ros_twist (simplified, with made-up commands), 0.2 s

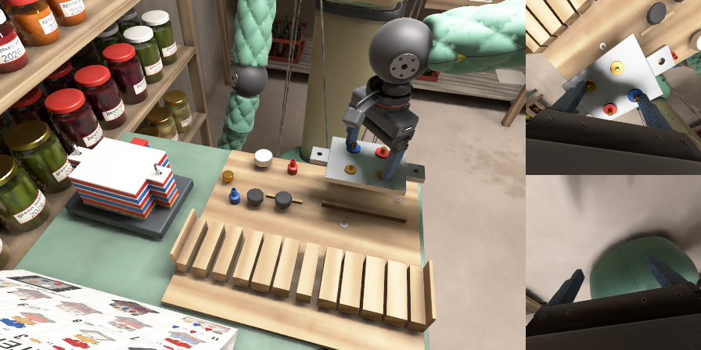R 267 -296 199, -36 34 -87, -87 -46 18, 110. L 612 167 982, 0 0 -100, -64 -76 0, 92. Base. Camera 1115 159 1441, -62 -25 -74, -37 93 -1

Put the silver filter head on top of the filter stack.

right_twist: {linear: {x: 0.000, y: 0.000, z: 0.000}, angular: {x: 0.00, y: 0.00, z: 0.00}}
right_gripper: {position: 0.110}
left_twist: {linear: {x: 0.092, y: -0.244, z: 0.070}, angular: {x: -0.01, y: 0.01, z: -0.04}}
left_gripper: {position: 0.082}
cmd_vel: {linear: {x: 0.000, y: 0.000}, angular: {z: 0.00}}
